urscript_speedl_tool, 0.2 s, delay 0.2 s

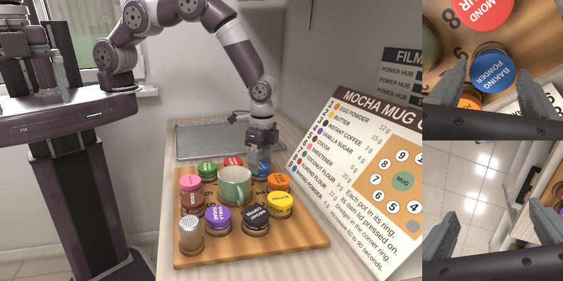R -326 106 440, 0 100 0, 80 0 61, 94. L 128 373 645, 1 100 0, 63 -1 77, 68. Base. Camera 436, -2 41 91, 100 5 0

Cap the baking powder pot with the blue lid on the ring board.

speedl(in_tool([0.000, 0.000, 0.000, 0.00, 0.00, 0.00]), a=5) # right
rq_move(0) # right
speedl(in_tool([0.016, -0.027, -0.225, 0.03, 0.02, 0.00]), a=5) # left
rq_move(71) # left
set_base([0.000, 0.000, 0.00])
